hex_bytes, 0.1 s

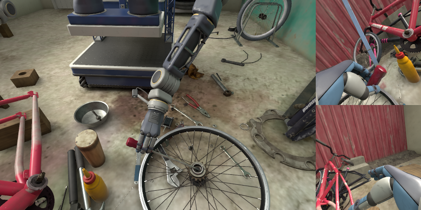R -644 187 571, 56 41 -72, -74 -15 -66, 81, tips 13 -10 103, 18 89 104, 3 90 105, -11 90 102. L -54 410 265, -32 89 -32, 4 35 94, 18, tips 14 -20 104, 18 -51 106, 4 -50 106, -10 -47 103. Camera 598, 0 67 74, 100 1 0

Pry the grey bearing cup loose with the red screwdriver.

8008008008008008000008008008008008008008008008008008008007FE8018068087E880EF6D800800800800800800800800800800800800
